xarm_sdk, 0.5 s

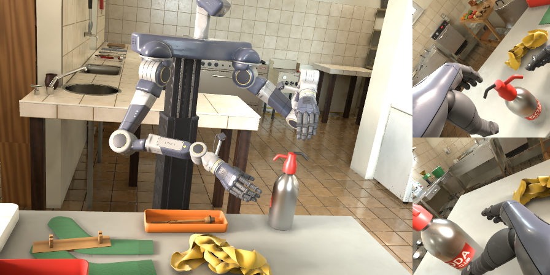R 518 31 150, 35 86 -37, 93 -38 0, 96, tips 15 -13 123, 21 105 124, 4 106 125, -13 106 122, -28 103 103. L 528 186 335, 18 -6 -98, -77 62 -18, 80, tips 15 1 124, 21 -94 126, 4 -95 125, -13 -95 122, -28 -95 107. Base. Camera 1572 -755 703, -84 46 -29, 44 89 11
right.set_servo_cartesian([517.7, 31.3, 150.0, -179.9, -68.2, 67.6])
right.set_gripper_position(850)
right.move_thumb(15.0, -12.6, 122.8)
right.move_index(20.8, 105.3, 124.3)
right.move_middle(4.1, 106.1, 125.2)
right.move_ring(-13.0, 106.4, 122.0)
right.move_little(-27.9, 103.0, 103.0)
left.set_servo_cartesian([527.9, 186.2, 334.5, -169.8, 3.7, -128.0])
left.set_gripper_position(711)
left.move_thumb(15.2, 1.0, 124.4)
left.move_index(20.9, -94.0, 125.6)
left.move_middle(3.9, -94.6, 125.2)
left.move_ring(-12.7, -95.0, 121.8)
left.move_little(-27.7, -95.1, 107.0)
base.move(0.0, 0.0, 0.0)

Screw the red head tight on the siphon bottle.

right.set_servo_cartesian([516.5, 26.9, 151.4, -179.8, -68.1, 67.7])
right.move_thumb(15.1, -13.2, 122.8)
right.move_index(20.6, 105.0, 124.7)
right.move_middle(4.2, 106.3, 125.2)
right.move_ring(-12.9, 105.9, 122.0)
right.move_little(-28.2, 104.9, 102.4)
left.set_servo_cartesian([516.7, 204.0, 338.8, -166.3, 4.2, -124.4])
left.set_gripper_position(710)
left.move_thumb(15.8, 1.2, 124.4)
left.move_index(21.0, -94.4, 125.8)
left.move_middle(4.0, -94.4, 125.2)
left.move_ring(-12.6, -94.4, 121.9)
left.move_little(-27.8, -95.8, 106.7)
base.move(-0.1, -0.1, 0.0)
